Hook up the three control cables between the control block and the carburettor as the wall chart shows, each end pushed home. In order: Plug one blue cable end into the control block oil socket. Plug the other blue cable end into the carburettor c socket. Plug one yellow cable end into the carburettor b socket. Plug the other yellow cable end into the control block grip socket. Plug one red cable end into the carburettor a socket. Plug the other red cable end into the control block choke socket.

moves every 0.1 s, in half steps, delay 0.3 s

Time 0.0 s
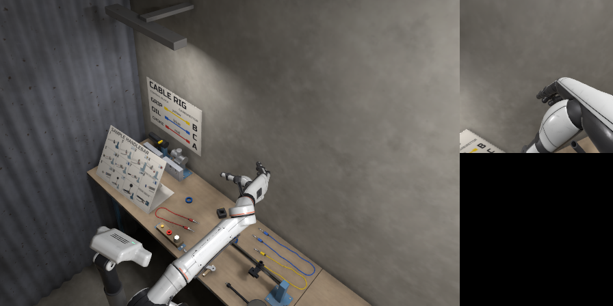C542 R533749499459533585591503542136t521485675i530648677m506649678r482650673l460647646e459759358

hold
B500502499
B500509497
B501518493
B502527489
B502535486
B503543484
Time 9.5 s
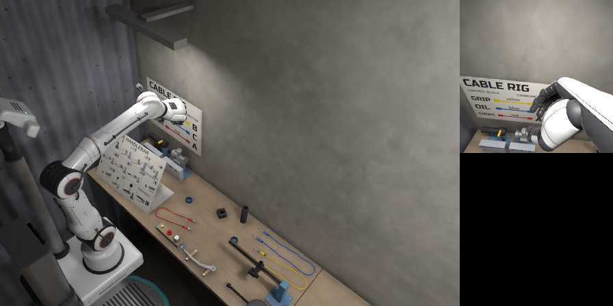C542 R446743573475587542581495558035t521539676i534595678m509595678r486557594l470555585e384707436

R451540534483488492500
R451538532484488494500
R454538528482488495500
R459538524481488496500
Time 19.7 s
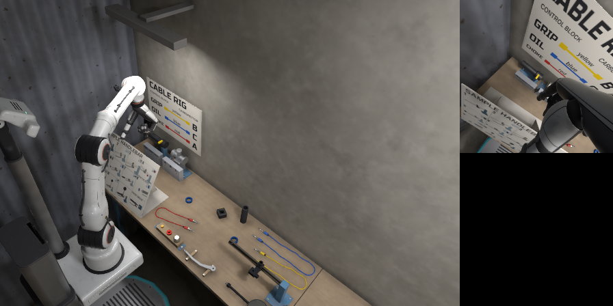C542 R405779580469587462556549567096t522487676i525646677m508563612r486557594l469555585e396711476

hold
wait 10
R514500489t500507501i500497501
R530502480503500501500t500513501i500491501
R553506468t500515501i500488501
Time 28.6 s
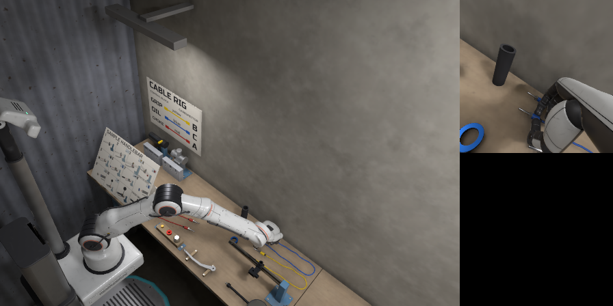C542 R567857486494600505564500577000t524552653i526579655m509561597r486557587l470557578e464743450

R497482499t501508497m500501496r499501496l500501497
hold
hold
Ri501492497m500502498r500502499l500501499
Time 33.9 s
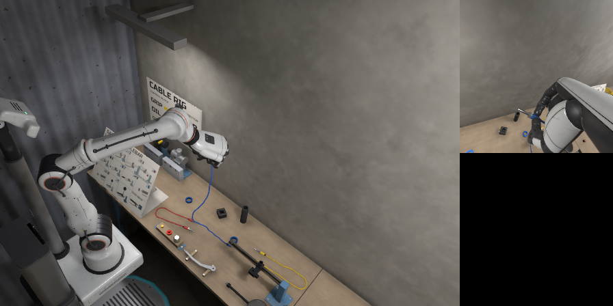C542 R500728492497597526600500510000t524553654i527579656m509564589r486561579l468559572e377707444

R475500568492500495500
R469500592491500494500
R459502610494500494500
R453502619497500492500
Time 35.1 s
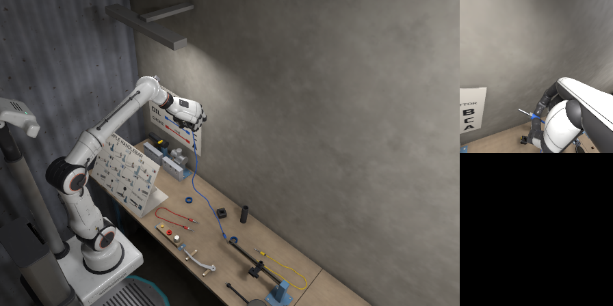C542 R476731546511597520599487507000t524553654i527579656m509564589r486561579l468559572e387706440

R421546584501518509500
R422554579500522512500
R424566573499524513500
R425574568497524514500
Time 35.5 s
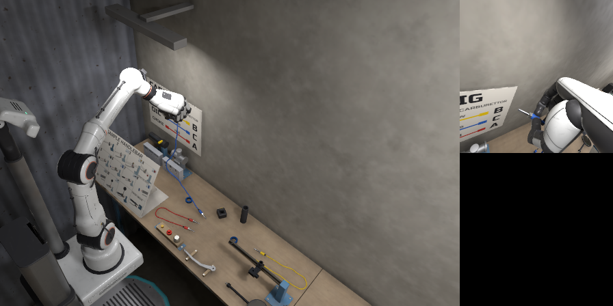C542 R458738566514597520599486496000t524553654i527579656m509564589r486561579l468559572e392706450

R429584560495522515500
R434592552495522515500
R440600544497522514500
R444606539497522514500
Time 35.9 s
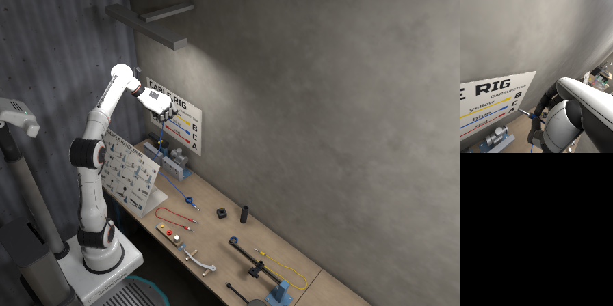C542 R441752583510598517597494479000t524553654i527579656m509564589r486561579l468559572e394709470

R450608533495520515500
R451610527494518516500
R455612522494518516500
R457614518495516515500
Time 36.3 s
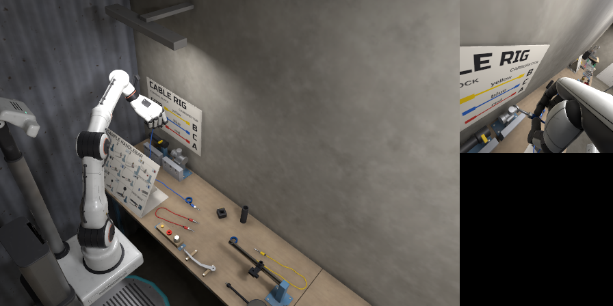C542 R427775593504599513593501462000t524553654i527579656m509564589r486561579l468559572e392715487

R459614517495516515500
R458612516495516515500t504518492
R454614518499514513500
R450614518502514511500
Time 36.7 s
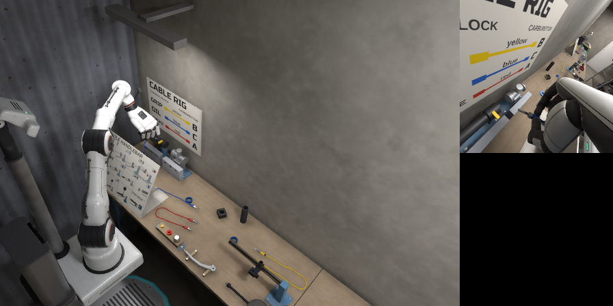C542 R417800599496600509586508450000t524553654i527579656m509564589r486561579l468559572e391724500

R446608520505516508500
R441606524509516506500
R447596525512516504500
R453584526514516503500
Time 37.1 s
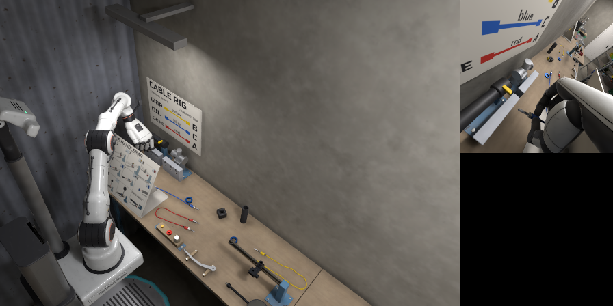C542 R404828604489599509578514439000t525553654i527579656m509564589r486561579l468559572e388736514

R472562523513512501500
R488538515510508501500
R499516506
hold
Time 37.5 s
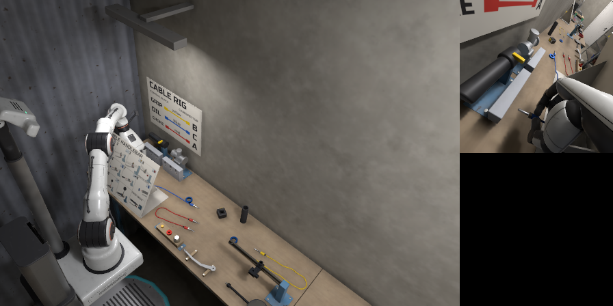C542 R394845610491598516571518432000t525553654i527579656m509564589r486561579l468559572e384743519

hold
hold
hold
hold
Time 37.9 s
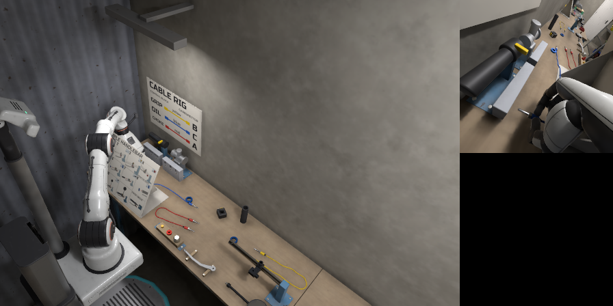C542 R394849612491598520570520431000t525553654i527579656m509564589r486561579l468559572e383746521

R502498496
R504498495
hold
hold
hold
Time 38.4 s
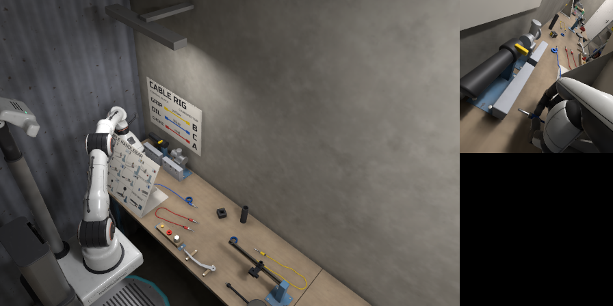C542 R394849612491598520570521431000t525553654i527579656m509564589r486561579l468559572e384745521

R500494504500502500500
R500490512500504500500
R504490514500504500500
R508494512502504499500
R508498509
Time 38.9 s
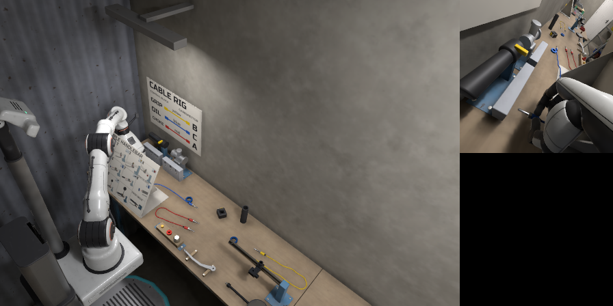C542 R394848612491598520569521430000t525553654i527579656m509564589r486561579l468559572e384747522

R508496509
R510496508
R510498508
R510500508
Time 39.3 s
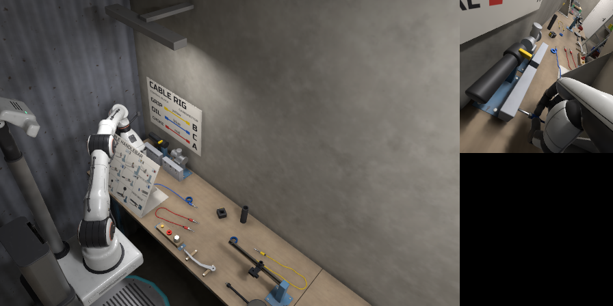C542 R395847615492598520567521429000t525553654i527579656m509564589r486561579l468559572e384749523

R510498508
R510498508
R511498510i504480487
R509498506
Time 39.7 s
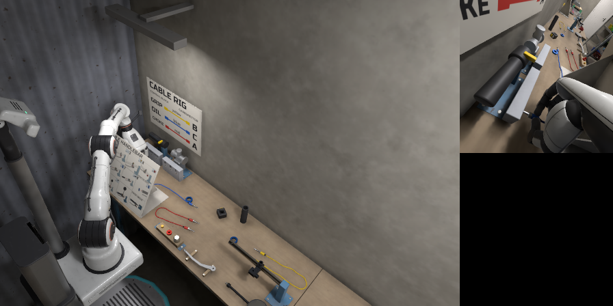C542 R397847617492598520567521429000t525553654i527579656m509564589r486561579l468559572e385751525

hold
hold
hold
hold
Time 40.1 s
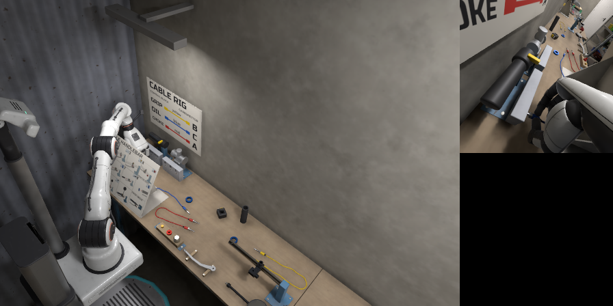C542 R399847619492598520567521429000t524553654i526579656m509564589r486561579l468559572e386753526

R509498506
R512498511
R517498515
R520498520
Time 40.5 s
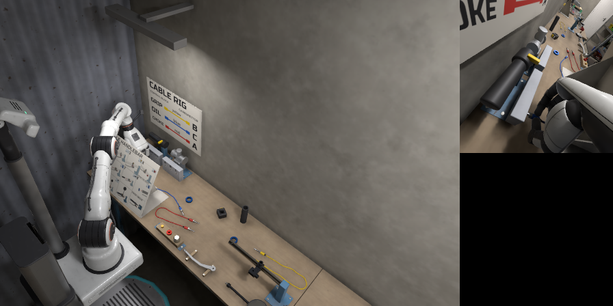C542 R399847619492598521567521429000t524553654i526579656m509564589r486561579l468559572e386753526

R523498521t504518490i504481489
R518500517
hold
hold
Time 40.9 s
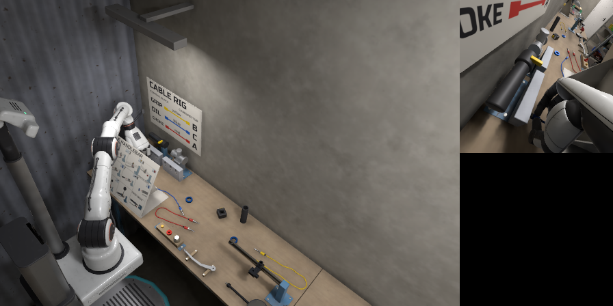C542 R401847621492598521567521429000t523554654i526579656m509564589r486561579l468559572e387756527

R507498503
R501498497
R496498493
R493498490
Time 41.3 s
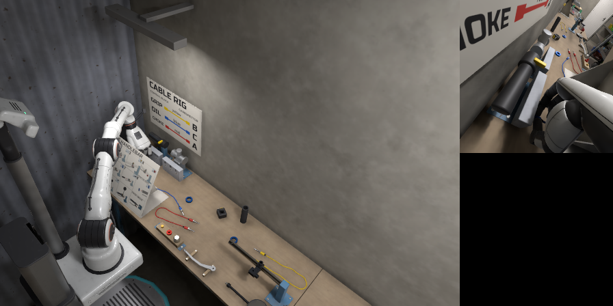C542 R402847622492598521567521429000t520554653i526579656m509564589r486561579l468559572e387758528

R493498490
hold
hold
Rt502510496i502490495
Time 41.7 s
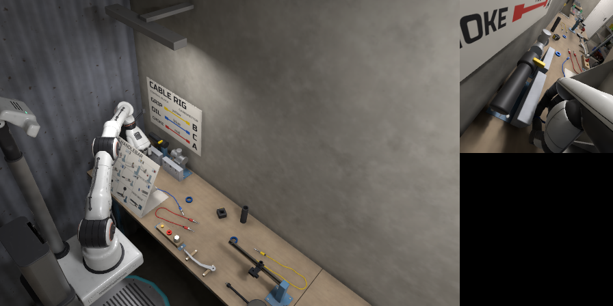C542 R401847621492597521567521429000t522554654i526579656m509564589r486561579l468559572e387755527

Rt499500500i500499500
Rt500499500i500501500
R496500493t500499500i500502500
Rt500498499i500502499
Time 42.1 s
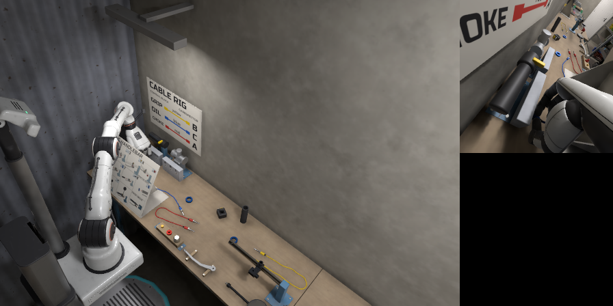C542 R401847621492597521567521429000t523553654i526579657m509564589r486561579l468559572e387755527

Rt500497500i500502500
Rt501495500i499506500m500498506r500498505l501498504
Rm500497510
Rt501499500i499503500m499498512r500496506l501497508
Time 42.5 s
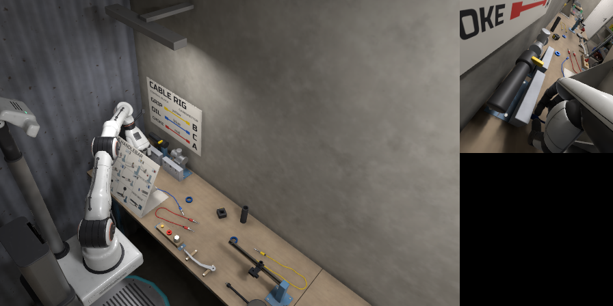C542 R400847621492598521567521429001t523551654i526581656m509564589r486561579l468559572e387755527

Rt501500501m499500509r500498507l500499505
Rm500502505r500499506l500500504
Rm500500503r500501505l501500502
Rm500500503r500500503l501500502
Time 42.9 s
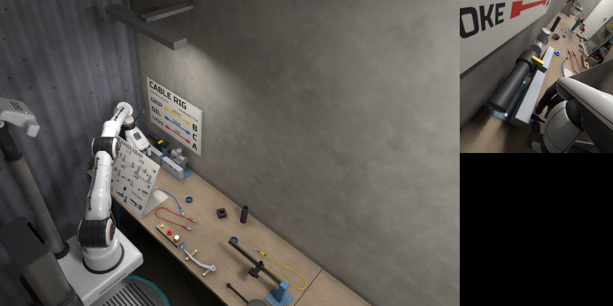C542 R400847621492598521567521429006t524547654i525587657m509561600r486557586l469556579e386755527

Rr500500503l501500502
Rl501500502
R498488497t500496500i499503500
R496470493l500499501
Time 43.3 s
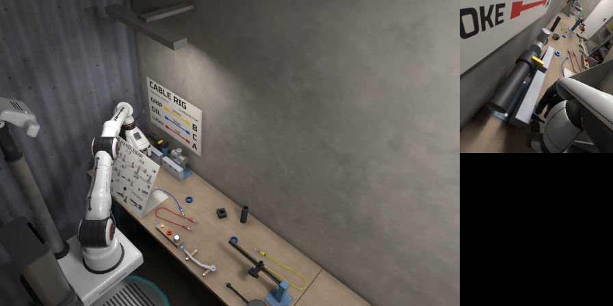C542 R401847621492598521567521429006t524547655i525587657m509561605r486557593l469556583e387755527

R494452487501508502500l500499501
R496444479502524503500i500501500
R512444464500542504500
R536454441496554505500
R559464421492560505500
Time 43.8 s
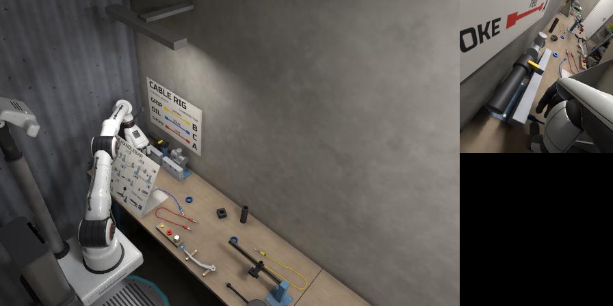C542 R400842620492597521566521428011t524543655i525590657m509562606r486557594l469555584e386752525

R572478408490558507500
R582490402489558505500
R586498397486556504500
R584502398486554504500
